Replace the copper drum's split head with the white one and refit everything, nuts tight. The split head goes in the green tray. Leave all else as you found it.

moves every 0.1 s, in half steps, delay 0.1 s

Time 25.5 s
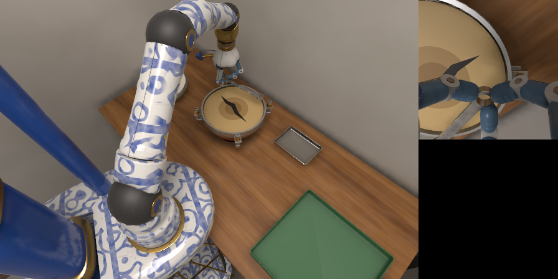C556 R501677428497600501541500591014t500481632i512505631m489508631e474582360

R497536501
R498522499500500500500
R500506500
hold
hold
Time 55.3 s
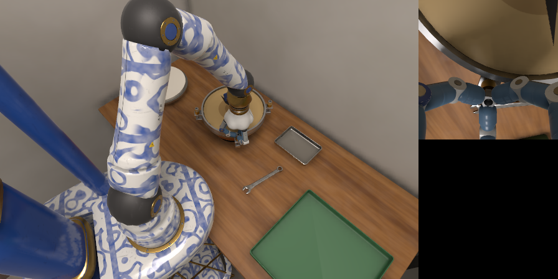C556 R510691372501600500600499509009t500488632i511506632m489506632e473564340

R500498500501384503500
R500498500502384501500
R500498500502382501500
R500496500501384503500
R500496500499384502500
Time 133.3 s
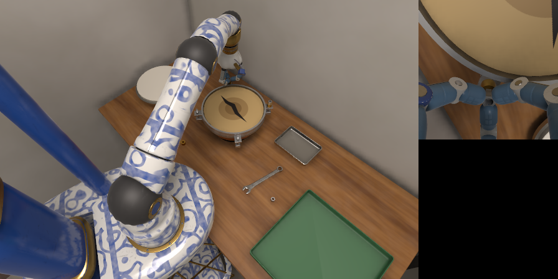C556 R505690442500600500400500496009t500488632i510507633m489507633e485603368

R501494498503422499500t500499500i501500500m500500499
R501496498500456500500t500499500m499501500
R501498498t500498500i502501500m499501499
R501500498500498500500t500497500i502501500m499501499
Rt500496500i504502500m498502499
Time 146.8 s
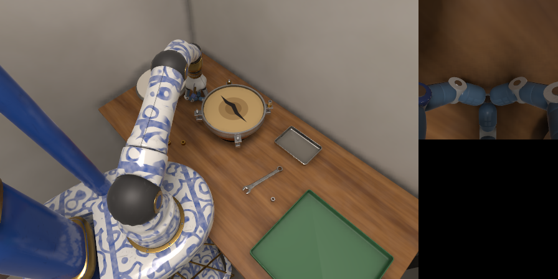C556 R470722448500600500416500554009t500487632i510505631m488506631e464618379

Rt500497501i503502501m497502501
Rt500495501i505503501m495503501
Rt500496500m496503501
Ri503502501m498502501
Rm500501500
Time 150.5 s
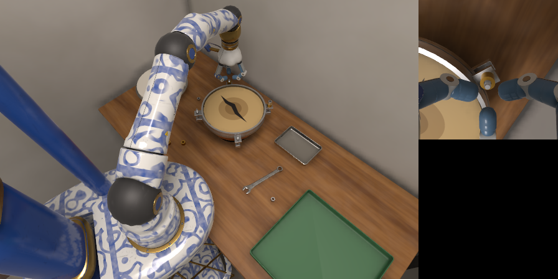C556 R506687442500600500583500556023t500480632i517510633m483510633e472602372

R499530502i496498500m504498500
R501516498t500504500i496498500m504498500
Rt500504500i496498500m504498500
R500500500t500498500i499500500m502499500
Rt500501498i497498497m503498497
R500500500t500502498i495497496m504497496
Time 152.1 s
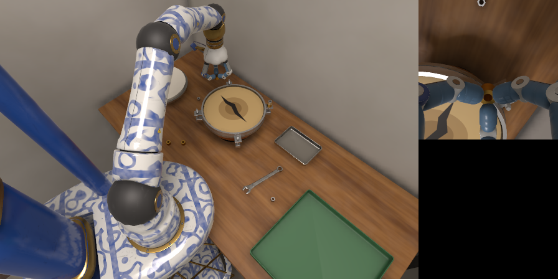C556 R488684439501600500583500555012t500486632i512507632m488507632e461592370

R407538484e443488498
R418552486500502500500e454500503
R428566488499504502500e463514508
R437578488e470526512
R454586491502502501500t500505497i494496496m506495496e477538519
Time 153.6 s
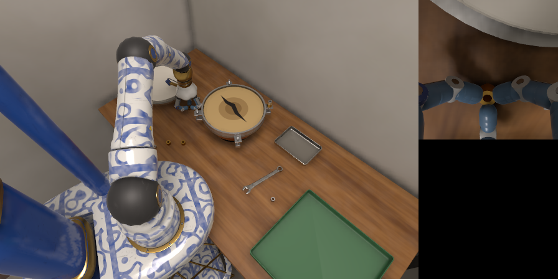C556 R461722435500600500586500551014t500485632i513507632m487508632e446606377

Rt500495500i505503500m495503500
Ri504503501
Rt500497501m498501501
hold
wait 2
R503468499500510500500
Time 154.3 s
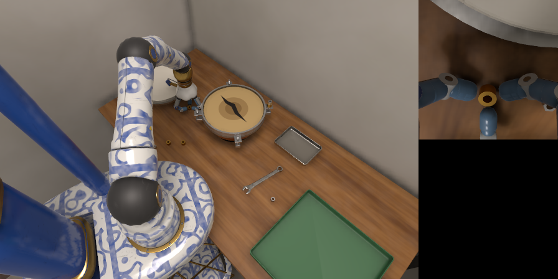C556 R461722435500600500586500551025t500479633i518510633m483510633e446606377

R504434500500524500500t500502500i499500500
R511410497500546500500i499499500m501499500
R523400493498566499500
R539400489498572499500
R553408485498572499500
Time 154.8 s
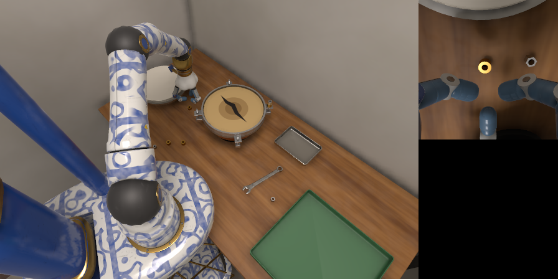C556 R464704434500600501598500520022t500481633i517510633m483510633e444595372

R567418482497574498500
R575426480497574498500
R586436477498574499500
R593446474498572499500
R595456473498572499500e523494497
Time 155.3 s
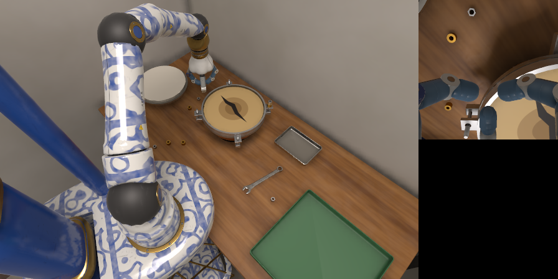C556 R485681428500600500584500445022t500481633i517509633m484509633e449584365

R598462472498572499500e525502501
R599470471498572499500
R600478469498572499500
R602484470499572497500
R605490469499572497500
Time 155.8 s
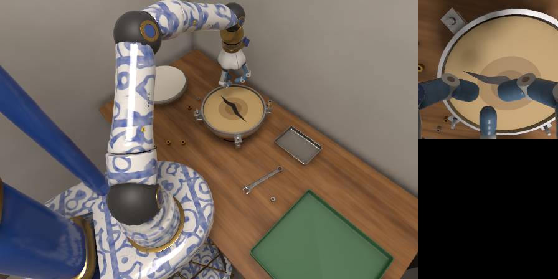C556 R510672420500600500535500406022t500481633i517509633m484509633e457585366

R603496468500572500500
R603504468500572500500
R591524473501566498500
R574544477499556497500
R540554487500534500500
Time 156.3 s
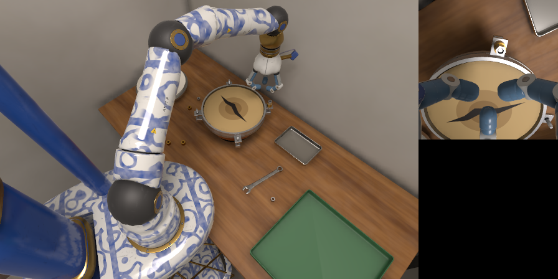C556 R537673412500600500468500405022t500481633i517509633m484509633e473593368

R512552496
R498532499
hold
R500500500
hold
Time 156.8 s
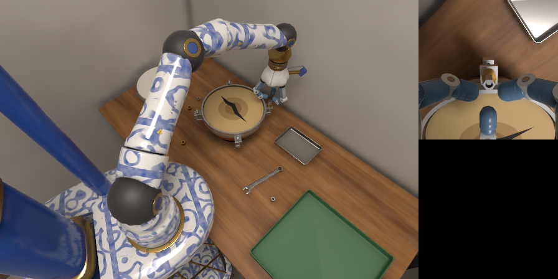C556 R543683410500600500454500411022t500481633i517509633m484509633e477599369

R500502500
R499516497
R499530497t500502500i497499500m503499500
R501532498t500505500i496498500m505498500
R500526500i496498500m505497500
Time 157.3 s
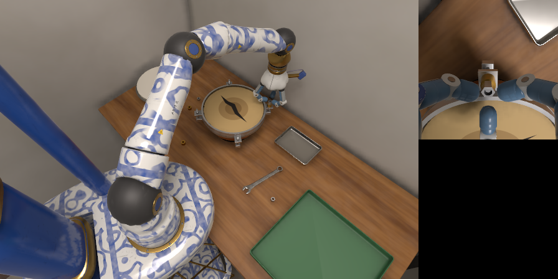C556 R543688410500600500455500411019t500482633i515509633m485509633e477600370

R500514500t500505500i496497500m505497500
Rt500504500i496497500m505497500
Rt500504500i495497500m500500499
Rt500501499i498499499m502498498
R500500500500492500500t500503497i496498496m505497496e495506504
R500500500500450500500i495497495m507496495
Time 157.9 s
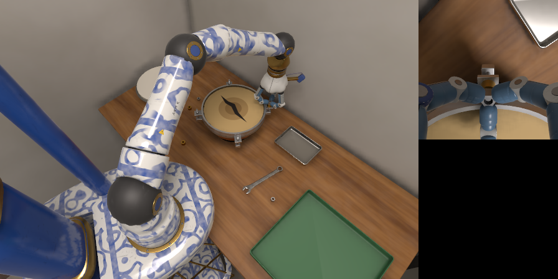C556 R543690410500600500455500411010t500488634i511506634m488507633e478602370

R500498500500406500500m506497496
R501498498502386501500
R502498501502384501500t500504497i495497496m507496496
R502496501502382501500i494497496
R503496499502382501500m508496495
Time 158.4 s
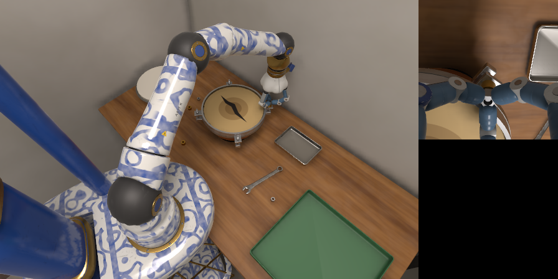C556 R543690410500600499545499410009t500488632i510506632m489506633e481598367

R502496501502384501500i494496496
R502496501502382501500t500505497
R502496501502382501500e518488485
R503496499502382501500
R503496499502384501500
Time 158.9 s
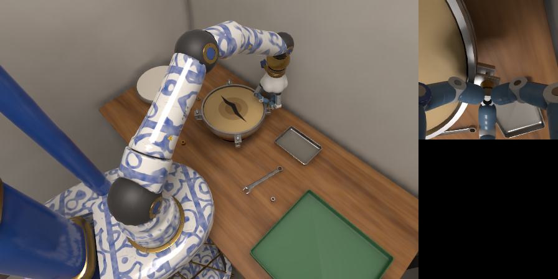C556 R543690410501600500600499491008t500487632i510506632m489505633e485595364

R503496499501384503500
R503496499501382503500
R503496499502384501500
R503494499502384501500e516494484
R503494499502384501500
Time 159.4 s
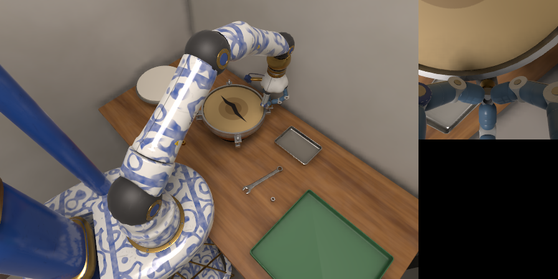C556 R542690410500600500542500591008t500487633i511505633m490505632e492593358

R503496499502382501500
R503494499502382501500
R503494499500384500500
R504494498500384500500
R504496498502382501500
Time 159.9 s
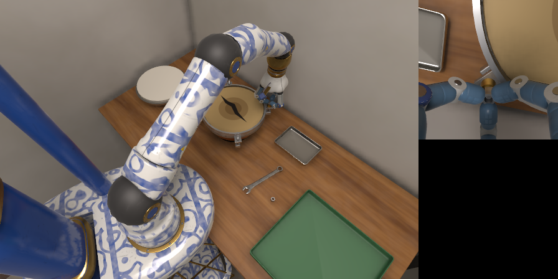C556 R542690410500600500445500584008t500488633i512506633m491506632e497592354

R504496498502384501500t500503497i494496495m504497497
R504496498502394501500t500501500i498498498m501499499
R504496498500410500500t500498501i500499500m500499500
R504498498500448500500t500497501i501499499m499500499
R503500499500482500500t500496501i502500500m499501500
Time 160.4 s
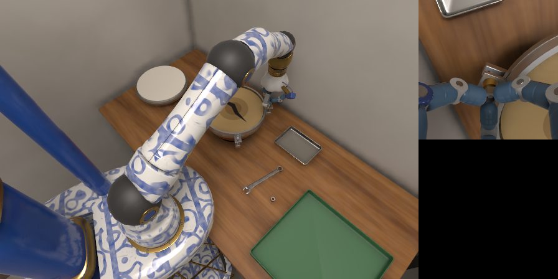C556 R542690410500600500400500497009t500489632i512507634m489507633e503593349

R501502498t500496500i502500499m499501499
Rt500496500i503502500m498501499
Rm497501499
R500500500500532500500t500499500i502501500e488498509
R498500499500580500500
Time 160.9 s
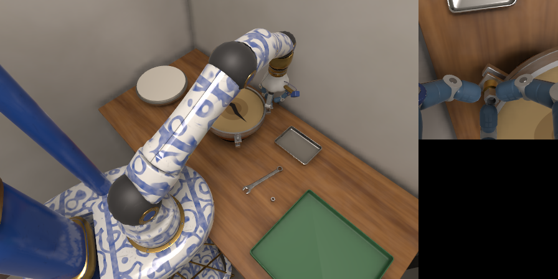C556 R543690410501600500401501489018t500483632i516509633m486508632e504593349

R497500501498608499500i500500499
R500500500497614501500i499500499
R500500500499616502500
R500500500500618500500
R498500499498616499500
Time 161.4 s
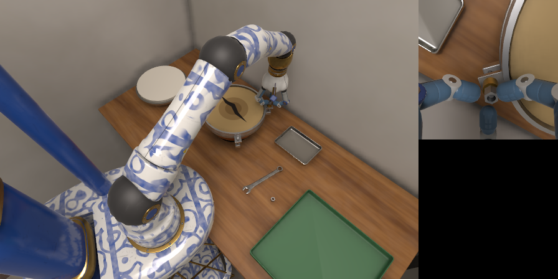C556 R543690410500600500434500575019t500483632i516509633m485509632e498592353

R498502499497616501500
R500502500497618501500
R500500500498618499500e473504521
R500500500498618499500
R497500501498616499500
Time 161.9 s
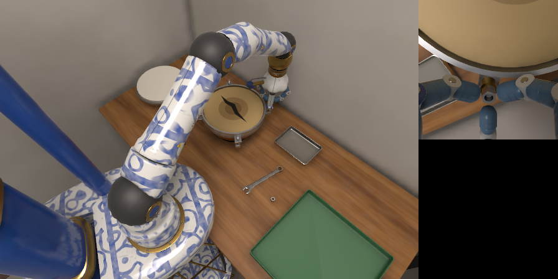C556 R543690410500600500549500587019t500483632i516509632m485509632e491593359

R500500500498616499500
R500500500498618499500
R498500499498616499500
R498500499498616499500e474510520
R500500500498618499500
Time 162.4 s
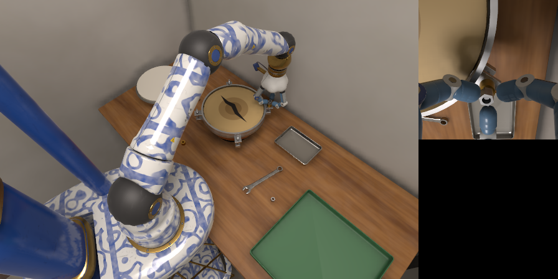C556 R543690410500600500600500505019t500483632i516509632m485509632e487595363

R500502500499616497500
R501502498499618497500
R498500499498618499500
R498500499498616499500
R500500500498618499500
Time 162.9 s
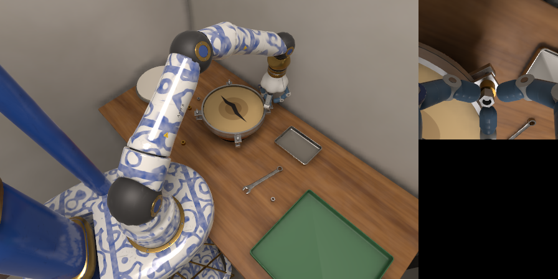C556 R543690410500600500548500412019t500483632i516509632m485509632e481598367

R500500500498608499500t500505500i496498500m504498500e482518515
R498502499498588499500
R500500500498558499500i496498500
R501500498500524500500t500499500i496498500m499500500
Ri496497500m499500500
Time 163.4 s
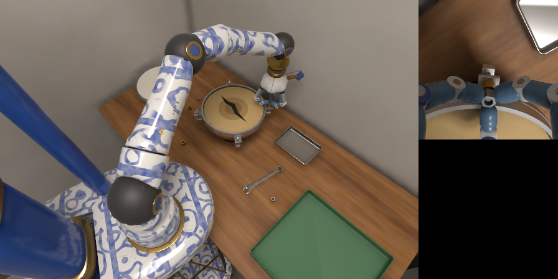C556 R543690410500600500460500408012t500487633i512507633m488508633e477602370

Rt500501499i499499499m502498499
Rt500504498i496498496m506497497
R499500502500468500500t500503499i498499497m504498498
R500498500500420500500m504498498
R500498500502392501500t500503499i497498498
